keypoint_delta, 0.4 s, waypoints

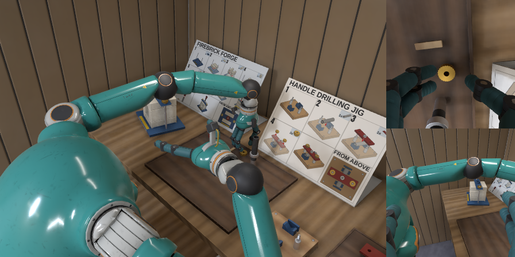R -15 533 739, -51 14 85, 86 1 51, 126, tips 0 -75 146, 12 74 147, -12 74 147. L 198 840 1108, 0 100 -1, 84 0 53, 36, tips 0 27 146, 12 -26 147, -12 -26 146. Base. Camera 895, 0 57 82, 100 0 0

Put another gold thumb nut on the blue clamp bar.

R500500500 L498516496497499497505499502t500499500i500499500m500500500 B500500500
